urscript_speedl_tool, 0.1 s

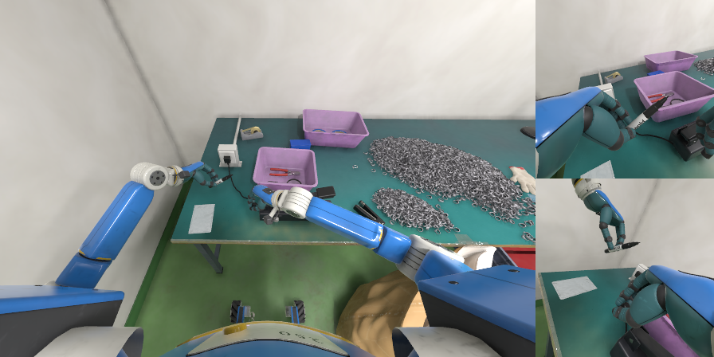R -56 576 367, -41 91 2, -49 -24 84, 4, tips 16 37 123, 21 54 124, 3 58 125. L -201 520 434, 57 82 -1, 0 -1 -100, 6, tips 16 -38 122, 21 -58 124, 4 -59 124. Base. Head 0 49. Camera 754, 0 75 66, 100 0 0

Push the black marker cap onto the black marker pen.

speedl(in_tool([0.006, 0.065, -0.111, -0.26, 0.31, -0.28]), a=5) # right
rq_move(255) # right
set_thumb([0.000, 0.000, 0.000]) # right
set_index([0.000, 0.000, 0.000]) # right
set_middle([0.000, 0.000, 0.000]) # right
speedl(in_tool([0.012, 0.001, -0.006, 0.00, 0.00, 0.00]), a=5) # left
rq_move(255) # left
set_thumb([0.000, 0.000, 0.000]) # left
set_index([0.000, 0.000, 0.000]) # left
set_middle([0.000, 0.000, 0.000]) # left
set_base([0.000, 0.000, 0.00])
set_head([0.00, 0.00])
